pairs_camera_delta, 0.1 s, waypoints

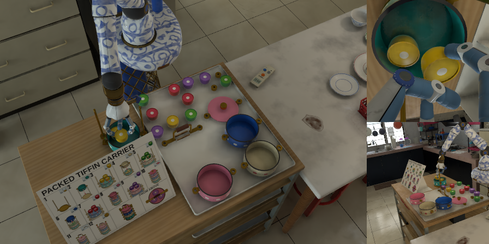R -246 30 1558, 2 72 70, 6 69 -72, 48, tips 0 29 102, 30 14 147, -31 15 147. Base. Camera 1419, -1 -55 -84

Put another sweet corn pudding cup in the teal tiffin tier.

position x=+1 y=+1 z=+1 rotation rx=-0.4 ry=-0.1 rz=+0.2 grip=-14 thumb thumb_x=+0 thumb_y=+0 thumb_z=+0 index index_x=-17 index_y=-1 index_z=-5 middle middle_x=+19 middle_y=-2 middle_z=-5 | base forward=+0 left=+0 turn_left=+0.0
